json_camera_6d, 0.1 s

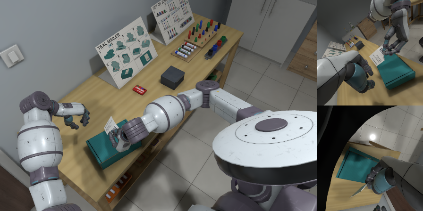R -212 131 1123, -60 -32 74, -6 93 35, 0, tips 20 55 151, 34 62 154, 9 70 156. L -372 89 1112, -2 61 79, -78 48 -39, 16, tips 21 -40 153, 30 -76 154, 6 -76 155. Base. Camera 1920, 2 -62 -79
{"right": {"position": [-0.212, 0.131, 1.123], "rotation": [0.800, -0.164, 0.577, -0.064, 0.933, 0.354], "gripper": 0.000, "thumb": [0.020, 0.055, 0.151], "index": [0.034, 0.062, 0.154], "middle": [0.009, 0.070, 0.156]}, "left": {"position": [-0.372, 0.089, 1.112], "rotation": [0.620, 0.627, -0.472, -0.785, 0.479, -0.393], "gripper": 0.016, "thumb": [0.021, -0.040, 0.153], "index": [0.030, -0.076, 0.154], "middle": [0.006, -0.076, 0.155]}, "base": [0.000, 0.000, 0.000]}

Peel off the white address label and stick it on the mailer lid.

{"right": {"position": [-0.211, 0.131, 1.123], "rotation": [0.744, 0.025, 0.668, -0.220, 0.953, 0.209], "gripper": 0.000, "thumb": [0.023, 0.065, 0.148], "index": [0.032, 0.056, 0.152], "middle": [0.009, 0.060, 0.151]}, "left": {"position": [-0.372, 0.089, 1.112], "rotation": [0.620, 0.627, -0.473, -0.785, 0.479, -0.394], "gripper": 0.016, "thumb": [0.021, -0.040, 0.153], "index": [0.030, -0.076, 0.154], "middle": [0.006, -0.076, 0.155]}, "base": [0.000, 0.000, 0.000]}
